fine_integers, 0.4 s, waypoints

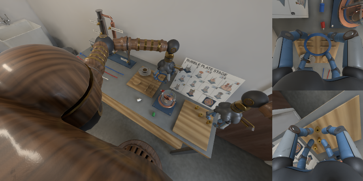R 608 -249 925, 0 0 -100, -33 94 0, 46, tips 0 -33 179, 33 0 179, 0 33 179, -32 0 179. L 695 218 973, 1 0 -100, -65 -76 -1, 97, tips 0 58 178, 58 0 179, 0 -58 179, -58 0 178. Camera 95 44 1609, 45 35 -82, 61 -79 0
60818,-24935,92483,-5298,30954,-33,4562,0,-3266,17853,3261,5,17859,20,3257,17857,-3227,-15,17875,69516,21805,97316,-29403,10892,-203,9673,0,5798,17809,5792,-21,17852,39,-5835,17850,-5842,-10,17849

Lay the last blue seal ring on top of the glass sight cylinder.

60834,-24920,92480,-5301,30952,-40,4610,0,-3263,17853,3299,4,17874,20,3295,17872,-3265,-14,17890,60303,12969,105350,-29493,10931,-44,8194,0,5292,17702,5004,-17,17705,39,-5068,17703,-5037,-16,17699
